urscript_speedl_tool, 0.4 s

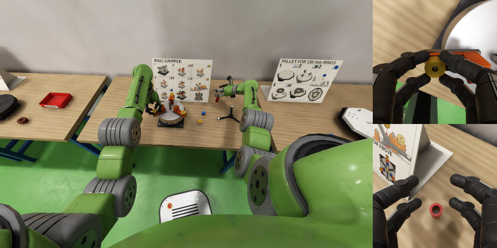R 237 624 713, -47 62 63, 80 0 60, 40, tips 18 -28 147, 18 28 147, -18 28 146, -18 -28 147. L -199 593 500, 0 100 0, 90 0 43, 11, tips 19 13 146, 18 -15 146, -18 -13 147, -18 14 147. Base. Camera 728, 0 83 56, 100 0 0

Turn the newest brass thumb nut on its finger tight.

speedl(in_tool([0.000, 0.000, 0.000, 0.00, 0.00, 0.00]), a=5) # right
rq_move(174) # right
set_thumb([0.000, 0.000, 0.000]) # right
set_index([0.000, 0.000, 0.000]) # right
set_middle([0.000, 0.000, 0.000]) # right
set_ring([0.000, 0.000, 0.000]) # right
speedl(in_tool([0.000, 0.000, 0.000, -0.01, 0.01, -0.05]), a=5) # left
rq_move(255) # left
set_thumb([0.000, -0.038, -0.018]) # left
set_index([0.000, 0.057, -0.029]) # left
set_middle([0.000, 0.060, -0.031]) # left
set_ring([0.000, -0.059, -0.028]) # left
set_base([0.000, 0.000, 0.000])
